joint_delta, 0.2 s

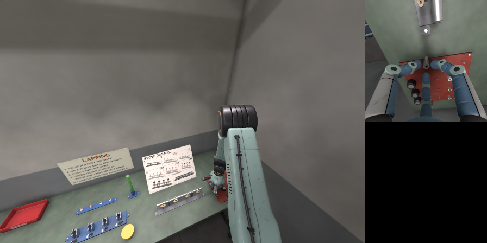R joints 47 39 119 16 19 -3, 267 -312 44, 0 1 -100, 52 -85 -1, 24, tips 0 -20 147, 17 10 147, -17 10 146. Torso joints 288. Base. Camera 41 152 800, 67 -56 -49, -64 -77 0

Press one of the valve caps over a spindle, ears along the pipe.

R499517497513486487501t500500500i500500500m499500500
